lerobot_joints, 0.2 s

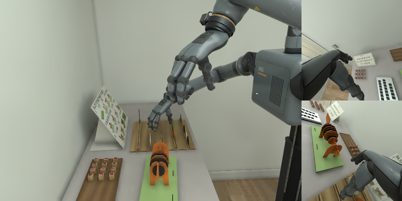R joints 10 68 -25 124 53 -55 18, 528 -251 162, 2 -2 -100, 88 48 1, 96, tips 17 -10 123, 29 103 124, 6 104 124, -18 104 121. L joints 99 96 -66 95 -95 91 -134, 539 333 533, 0 0 -100, -91 -42 0, 96, tips 17 13 122, 29 -106 123, 6 -107 125, -18 -107 121. Torso joints 771. Base. Camera 686 844 701, -9 -94 -34, -99 11 -4
{"right_j1.pos": 10.1, "right_j2.pos": 68.0, "right_j3.pos": -24.7, "right_j4.pos": 124.0, "right_j5.pos": 52.6, "right_j6.pos": -55.1, "right_j7.pos": 17.7, "right_grip.pos": 100, "right_thumb_x.pos": 16.8, "right_thumb_y.pos": -9.5, "right_thumb_z.pos": 122.8, "right_index_x.pos": 28.8, "right_index_y.pos": 103.1, "right_index_z.pos": 124.4, "right_middle_x.pos": 5.6, "right_middle_y.pos": 104.1, "right_middle_z.pos": 124.3, "right_ring_x.pos": -17.7, "right_ring_y.pos": 103.7, "right_ring_z.pos": 121.4, "left_j1.pos": 99.4, "left_j2.pos": 95.6, "left_j3.pos": -66.0, "left_j4.pos": 95.0, "left_j5.pos": -94.8, "left_j6.pos": 91.3, "left_j7.pos": -134.5, "left_grip.pos": 100, "left_thumb_x.pos": 16.9, "left_thumb_y.pos": 12.6, "left_thumb_z.pos": 122.0, "left_index_x.pos": 29.1, "left_index_y.pos": -106.0, "left_index_z.pos": 123.5, "left_middle_x.pos": 5.6, "left_middle_y.pos": -106.9, "left_middle_z.pos": 124.6, "left_ring_x.pos": -18.0, "left_ring_y.pos": -107.0, "left_ring_z.pos": 121.0, "t1.pos": 770.8, "forward.pos": 0.0, "left.pos": 0.0, "turn_left.pos": 0.0}

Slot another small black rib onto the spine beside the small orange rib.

{"right_j1.pos": 4.3, "right_j2.pos": 74.8, "right_j3.pos": -20.1, "right_j4.pos": 126.2, "right_j5.pos": 65.3, "right_j6.pos": -49.7, "right_j7.pos": 3.9, "right_grip.pos": 100, "right_thumb_x.pos": 17.0, "right_thumb_y.pos": -9.6, "right_thumb_z.pos": 123.0, "right_index_x.pos": 28.5, "right_index_y.pos": 103.2, "right_index_z.pos": 124.9, "right_middle_x.pos": 5.6, "right_middle_y.pos": 104.3, "right_middle_z.pos": 124.3, "right_ring_x.pos": -18.0, "right_ring_y.pos": 104.3, "right_ring_z.pos": 121.3, "left_j1.pos": 99.4, "left_j2.pos": 95.6, "left_j3.pos": -66.0, "left_j4.pos": 95.1, "left_j5.pos": -94.8, "left_j6.pos": 91.3, "left_j7.pos": -134.5, "left_grip.pos": 100, "left_thumb_x.pos": 16.8, "left_thumb_y.pos": 12.6, "left_thumb_z.pos": 122.0, "left_index_x.pos": 29.1, "left_index_y.pos": -106.0, "left_index_z.pos": 123.5, "left_middle_x.pos": 5.6, "left_middle_y.pos": -106.9, "left_middle_z.pos": 124.6, "left_ring_x.pos": -18.0, "left_ring_y.pos": -107.0, "left_ring_z.pos": 121.0, "t1.pos": 770.8, "forward.pos": 0.0, "left.pos": 0.0, "turn_left.pos": 0.0}
